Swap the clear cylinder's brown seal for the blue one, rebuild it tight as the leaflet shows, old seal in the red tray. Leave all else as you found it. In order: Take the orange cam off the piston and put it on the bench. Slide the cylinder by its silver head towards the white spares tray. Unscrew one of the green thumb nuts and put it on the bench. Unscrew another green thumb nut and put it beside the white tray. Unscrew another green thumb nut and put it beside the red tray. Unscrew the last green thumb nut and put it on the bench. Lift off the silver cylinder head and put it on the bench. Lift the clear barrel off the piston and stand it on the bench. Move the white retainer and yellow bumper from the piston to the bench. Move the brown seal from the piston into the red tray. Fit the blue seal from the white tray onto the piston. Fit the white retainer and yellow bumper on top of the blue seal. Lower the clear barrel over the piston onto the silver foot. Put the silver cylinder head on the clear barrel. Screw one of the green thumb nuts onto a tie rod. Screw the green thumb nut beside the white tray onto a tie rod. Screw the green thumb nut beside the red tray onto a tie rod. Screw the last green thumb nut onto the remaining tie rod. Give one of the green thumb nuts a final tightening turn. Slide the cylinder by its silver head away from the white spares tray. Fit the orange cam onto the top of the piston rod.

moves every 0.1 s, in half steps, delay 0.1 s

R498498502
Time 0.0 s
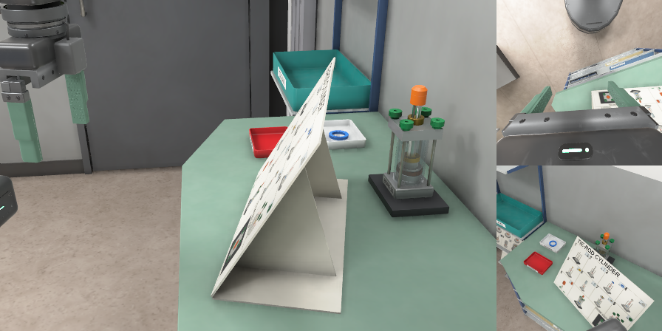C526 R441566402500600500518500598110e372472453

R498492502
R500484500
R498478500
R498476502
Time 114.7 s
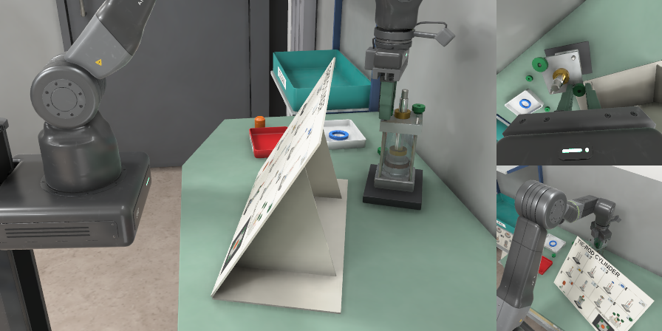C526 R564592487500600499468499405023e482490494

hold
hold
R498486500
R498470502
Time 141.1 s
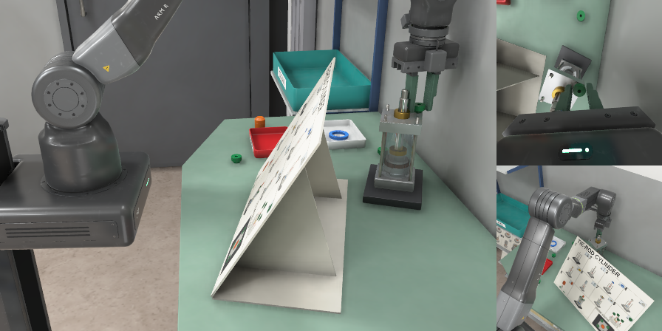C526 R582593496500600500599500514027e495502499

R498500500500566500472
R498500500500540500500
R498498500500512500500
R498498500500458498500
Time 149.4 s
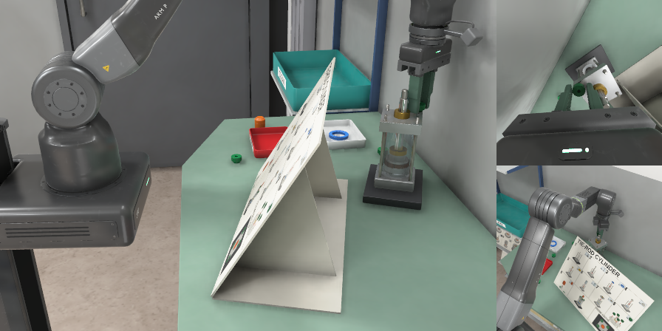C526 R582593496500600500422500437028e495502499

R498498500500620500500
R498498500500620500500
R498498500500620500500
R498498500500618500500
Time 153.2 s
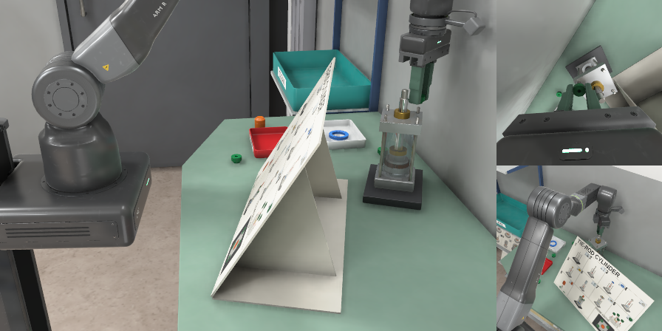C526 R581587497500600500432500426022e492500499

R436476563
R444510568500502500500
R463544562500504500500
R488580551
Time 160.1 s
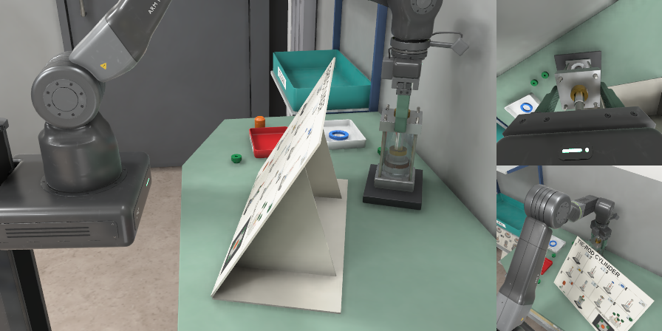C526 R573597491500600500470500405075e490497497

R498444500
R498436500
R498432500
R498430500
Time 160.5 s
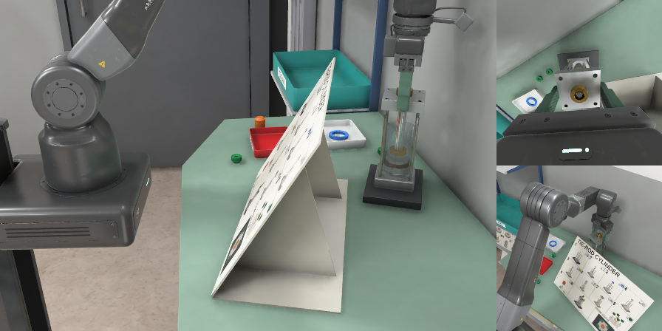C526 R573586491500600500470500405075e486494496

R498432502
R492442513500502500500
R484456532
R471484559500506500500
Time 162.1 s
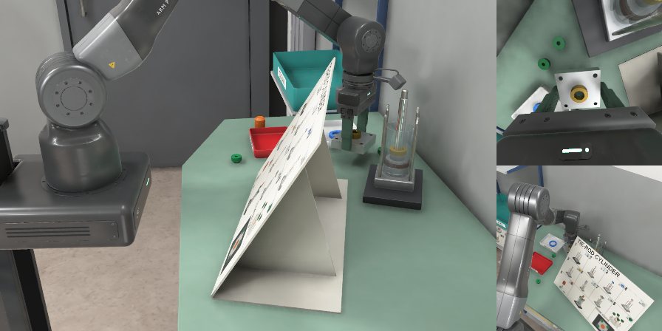C526 R558625525500600499447499415075e490502516

R498538498
R498518498
hold
R498498498500500500500
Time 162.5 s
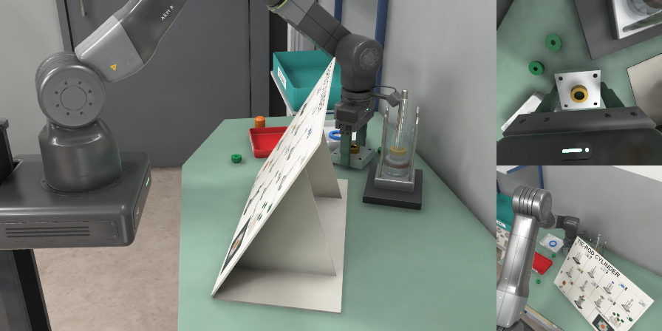C526 R558632525500600500446500416075e493506517

hold
R498500500500500500514
hold
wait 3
R498500498
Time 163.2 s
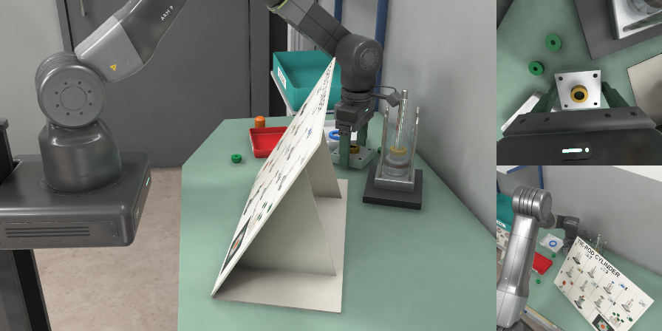C526 R558632526500600500446500416089e494507517

R498496498
R498478498
R498454498500500500483
R498420496500496500500
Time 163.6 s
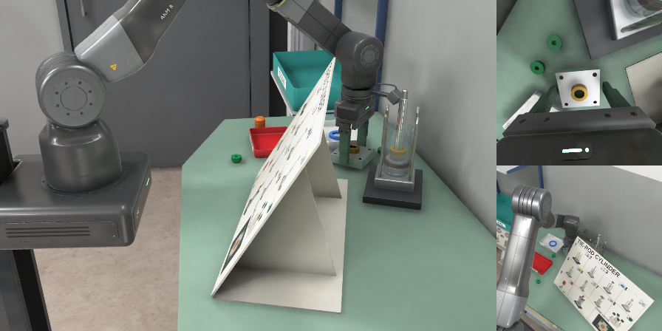C526 R558629525500600500446500416089e493506517

R501394490500492500500
R507380479500488500500
R512378467500486500500
R519382454500484500500
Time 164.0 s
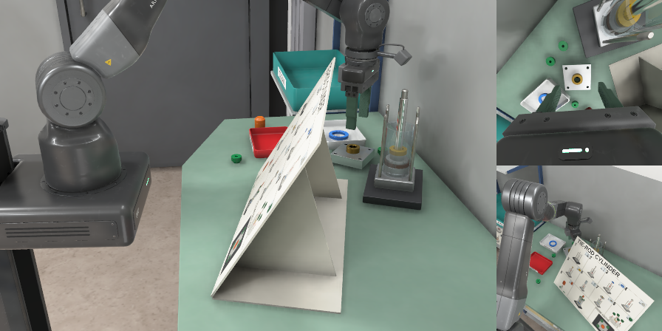C526 R559607522500600500452500412072e484496512

R525390442500484500500
R531402427500484500500
R536414416500484500500
R539434408500486502500
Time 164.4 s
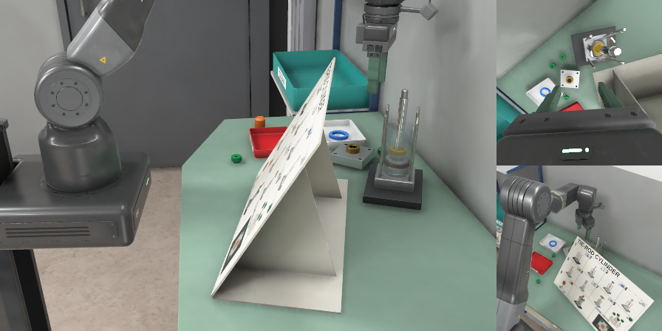C526 R565584509501600500463500407072e479490504

R537456410500490502500
R528484433500494500500
R515504461
R506508485
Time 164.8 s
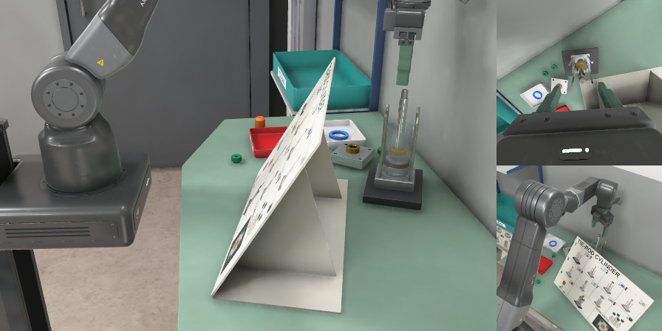C526 R572577492500600500470500405072e483491496

R500502496
hold
hold
hold
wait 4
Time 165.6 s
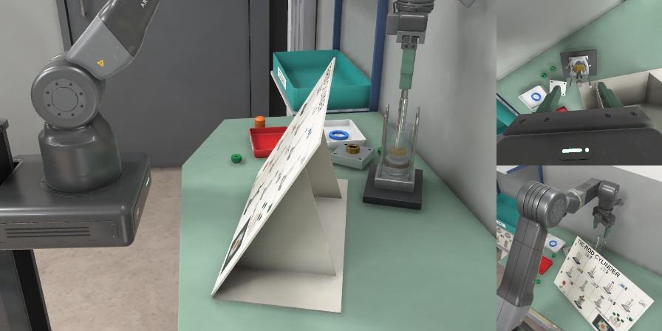C526 R573577491500600500470500405072e484492496

R498512500
R498530502500498500500
R498552500
R498568500
R498574500
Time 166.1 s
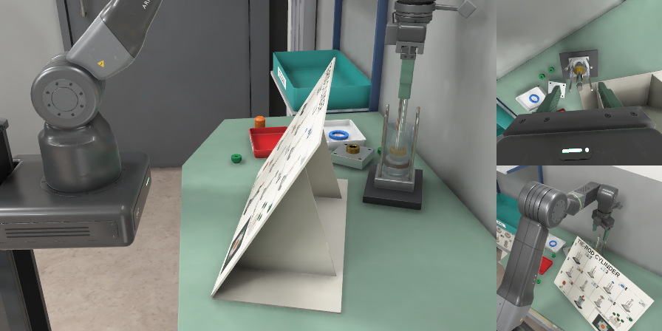C526 R573584491500600500471500404072e486494496

R498572500
R496556500
R498538500
R498518500
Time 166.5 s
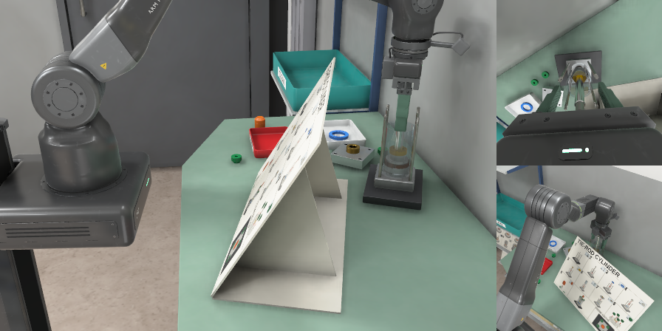C526 R573599491500600500471500404072e490498497

hold
hold
R498498500500500500460
R498498500500500500460
R498498500500500498460
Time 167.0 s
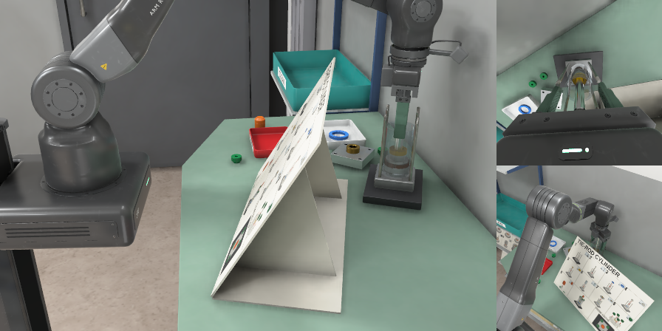C526 R573602491500600500470500404072e491499497

hold
R498498500500500500460
R498498500500500500490
R498498500500500500490
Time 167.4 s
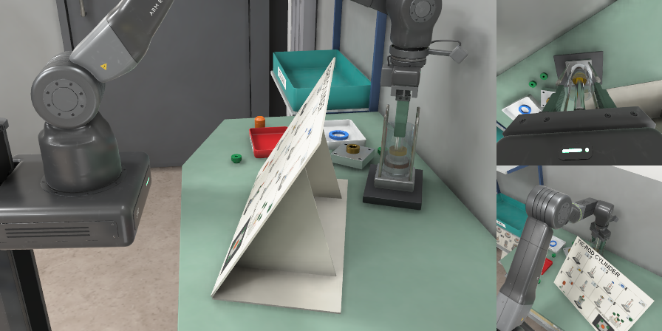C526 R573602492500600500470500404057e491498497

R498498500500500500490
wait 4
R498490500
R498480500
R498472500
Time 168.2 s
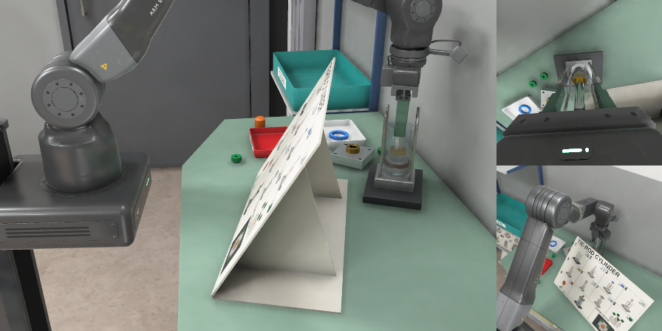C526 R573601492500600500470500404057e491498497

R498470500
R498470500
R498468500
R498456500
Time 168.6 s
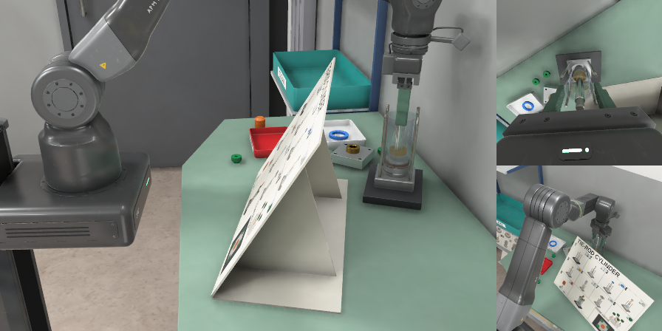C526 R573595492500600500470500404057e489496496

R498440500
R496418500
R498400500
R498392500
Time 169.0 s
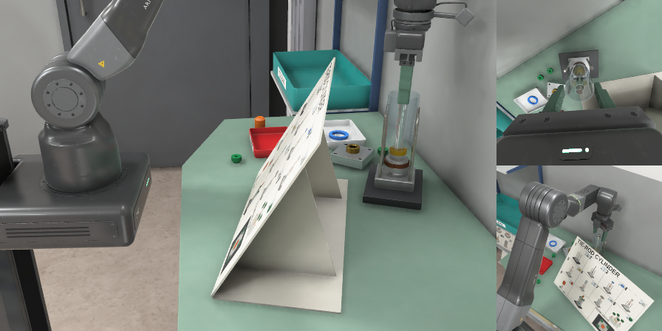C526 R573583492500600500470500404057e485493496

R498394500
R498408498
R499426494
R499454474500502500500
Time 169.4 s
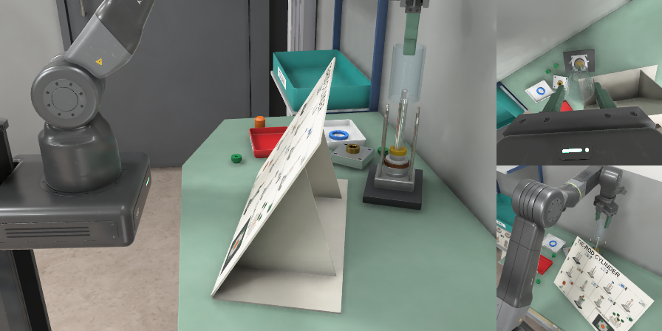C526 R573560491500600500470500404057e481489495

R498482447500508500500
R500516413500520500500
R501544389500530500500
R501570385500536500500
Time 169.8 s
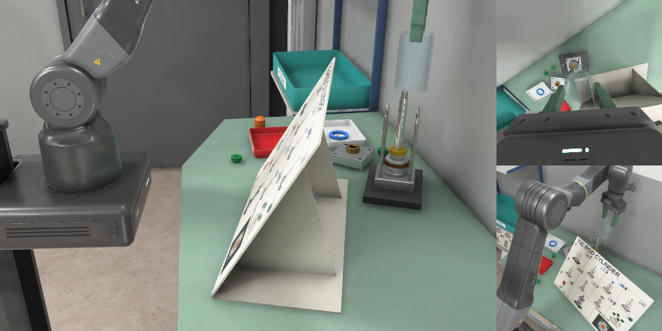C526 R573556481500600500464500407057e481489491

R500586397498538500500
R500602413498538500500
R498614429498538500500
R498624445500538500500
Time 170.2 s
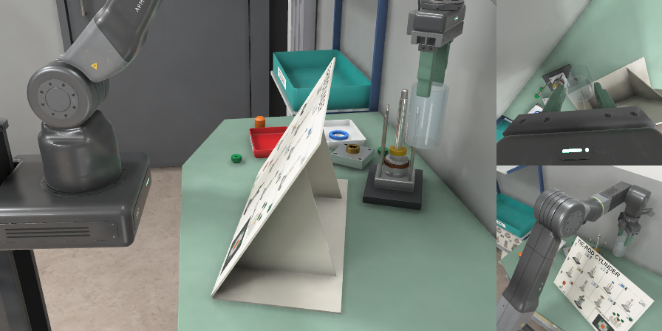C526 R574575458500600500439500420057e487494481

R498626462500536500500
R498612480498524500500
R497592492498514498500
R498566500
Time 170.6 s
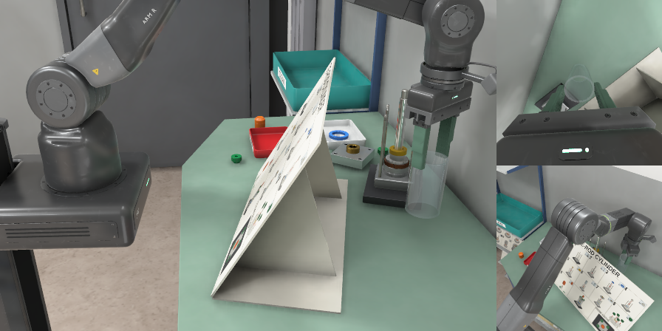C526 R574601449499600500422499438057e495502476

R498542500
R498520502
R498504502500500500500
hold
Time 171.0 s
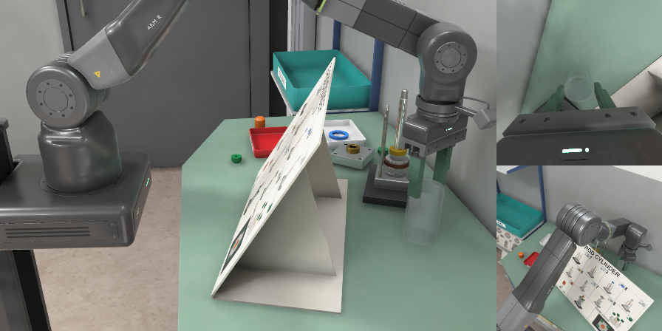C526 R574612449500600500420500440057e498506476

hold
R498502502500500500515
hold
hold
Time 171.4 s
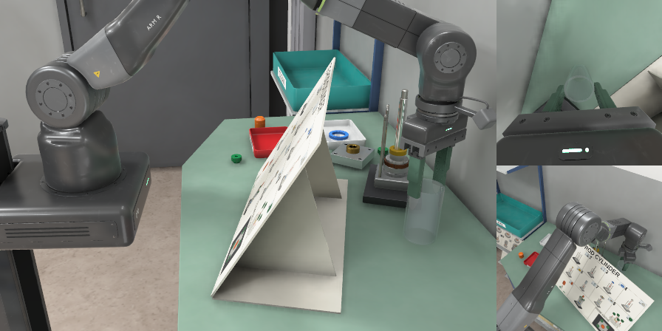C526 R574612449500600500420500440058e498506476

hold
R498488502
R498476502
R508458503498500500474
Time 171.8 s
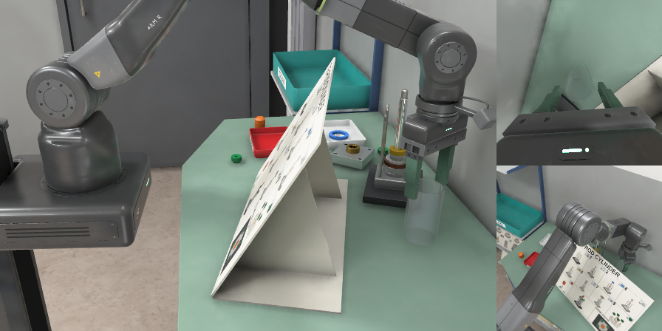C526 R574611449500600500420500440072e498506476

R525440507496500498500
R538420519487502490500
R546400534474504481500
R540388555463504474500
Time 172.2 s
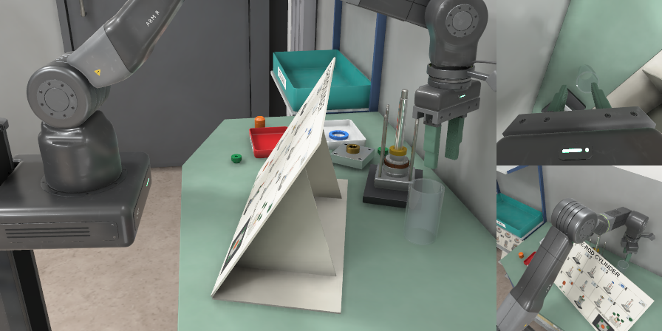C526 R580597451505600492419500441046e496503478

R523392575455506469500
R503410593453506468500
R481436607453506468500
R467466611453506468500
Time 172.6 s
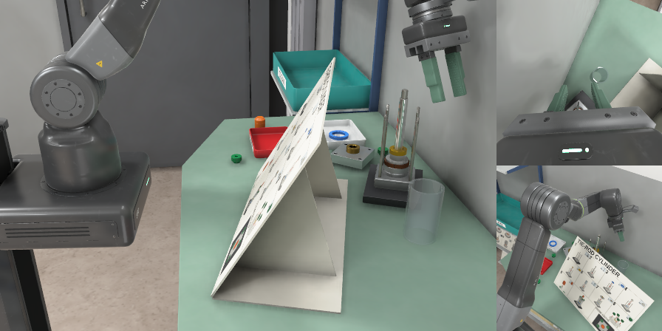C526 R584575468525588461417499445046e485493493

R455494612453506468500
R448524605451506470500
R445552594451506472500
R451576577451506472500
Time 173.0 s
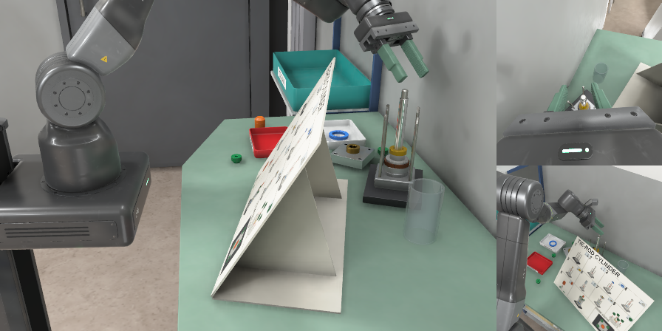C526 R574576492540561432414499449046e477490509

R459596558451508472500
R470610537457506475500
R482616516464504480500
R490600501475504487500
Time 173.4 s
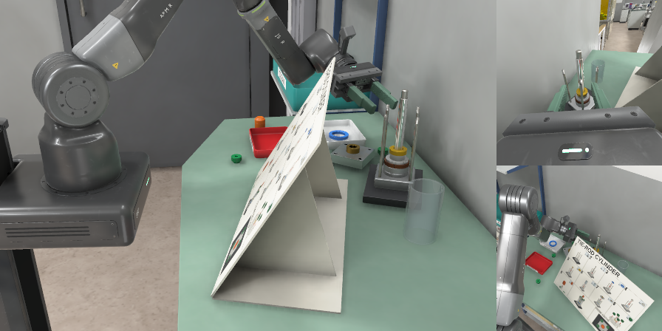C526 R567598504546526415412499452046e489507527

R496572496489502493500
R499540494
R497516494
hold
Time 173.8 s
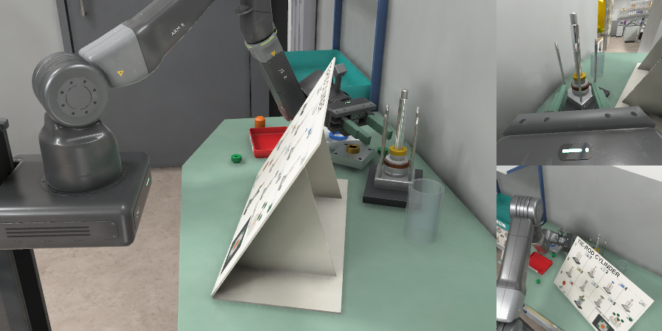C526 R566611504546517413411500454046e499523534

hold
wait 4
R498498496
hold
hold
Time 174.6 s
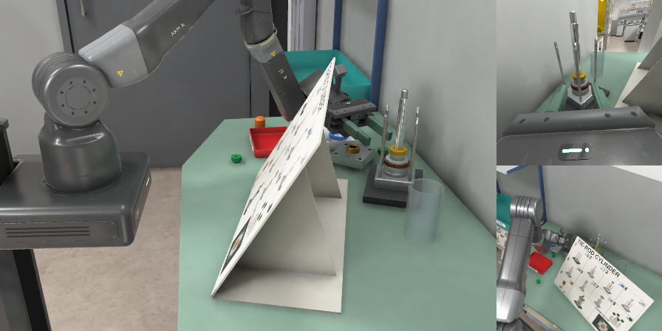C526 R566611503546517413411500454046e499523533

hold
R503500490
R508504481
R516508468
R519512460
